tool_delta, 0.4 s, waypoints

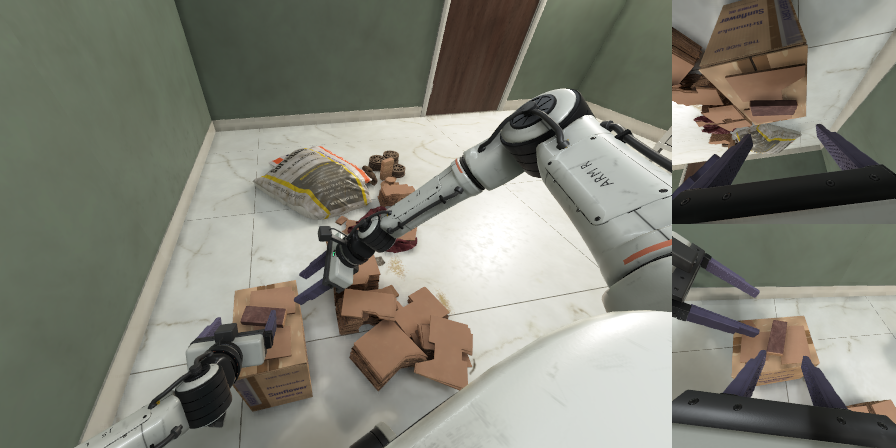R -83 570 396, -64 77 5, 7 0 100, 65. L -213 593 317, -11 63 77, -99 0 -14, 116. Head -30 42. Camera 989, 0 67 74, 100 0 0

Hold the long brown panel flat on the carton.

R500500501500500500500 L494512492500500500500
